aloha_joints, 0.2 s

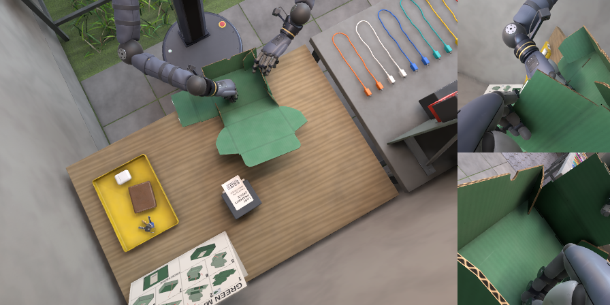R joints 39 29 -40 87 73 -71 -63, 552 -107 17, 23 4 -97, -1 100 4, 0, tips 14 40 124, 20 46 124, 5 47 122, -12 47 120, -27 51 109. L joints 55 47 -66 101 95 -33 -59, 555 73 111, 44 -31 -85, -3 93 -36, 66, tips 15 -8 125, 24 -109 120, 4 -70 123, -11 -83 122, -28 -88 109. Torso joints 676. Base. Camera 927 -304 1174, -14 7 -99, 48 88 0
[0.956, 0.819, -1.160, 1.757, 1.663, -0.574, -1.030, 0.68, 0.015, -0.008, 0.125, 0.024, -0.109, 0.120, 0.004, -0.070, 0.123, -0.011, -0.083, 0.122, -0.028, -0.088, 0.109, 0.674, 0.507, -0.697, 1.515, 1.266, -1.236, -1.108, 0.00, 0.014, 0.040, 0.124, 0.020, 0.046, 0.124, 0.005, 0.047, 0.122, -0.012, 0.047, 0.120, -0.027, 0.051, 0.109, 0.676, 0.000, 0.000, 0.000]

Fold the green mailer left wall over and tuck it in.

[1.008, 0.730, -1.234, 1.645, 1.585, -0.692, -1.162, 0.54, 0.015, -0.009, 0.125, 0.020, -0.086, 0.126, 0.006, -0.081, 0.126, -0.012, -0.079, 0.122, -0.028, -0.082, 0.109, 0.666, 0.506, -0.704, 1.511, 1.265, -1.239, -1.108, 0.00, 0.019, 0.069, 0.109, 0.020, 0.035, 0.118, 0.005, 0.045, 0.122, -0.012, 0.047, 0.120, -0.027, 0.051, 0.109, 0.674, 0.000, 0.000, 0.000]
